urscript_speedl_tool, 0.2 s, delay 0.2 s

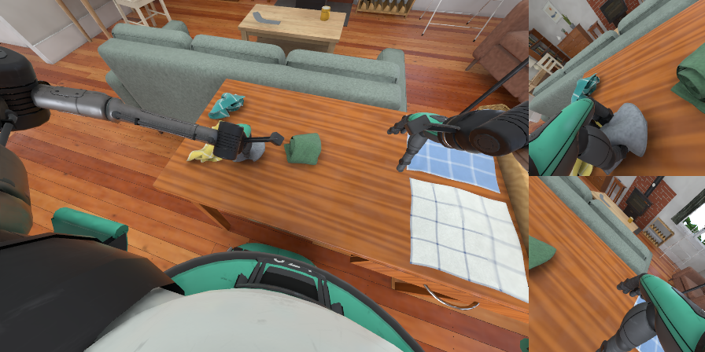R 334 383 281, 1 100 4, 14 -4 99, 96, tips 15 -12 123, 21 104 125, 4 106 125, -12 107 122, -28 103 103. L -71 469 347, 0 100 6, 3 6 -100, 15, tips 15 -30 124, 21 -59 125, 4 -60 125, -13 -57 122, -28 -60 109. Base. Head 15 55. Camera 1277, -3 88 47, 100 3 0

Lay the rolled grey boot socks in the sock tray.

speedl(in_tool([0.000, 0.000, 0.000, 0.00, 0.00, 0.00]), a=5) # right
rq_move(0) # right
set_thumb([0.000, 0.000, 0.000]) # right
set_index([0.000, 0.000, 0.000]) # right
set_middle([0.000, 0.000, 0.000]) # right
set_ring([0.000, 0.000, 0.000]) # right
set_little([0.000, 0.000, 0.000]) # right
speedl(in_tool([0.001, -0.004, 0.001, -0.06, 0.00, 0.00]), a=5) # left
rq_move(255) # left
set_thumb([-0.002, 0.007, 0.004]) # left
set_index([0.002, -0.005, 0.004]) # left
set_middle([0.000, 0.000, 0.000]) # left
set_ring([0.000, 0.000, 0.000]) # left
set_little([0.000, 0.005, 0.000]) # left
set_base([0.000, 0.000, 0.00])
set_head([0.00, 0.00])
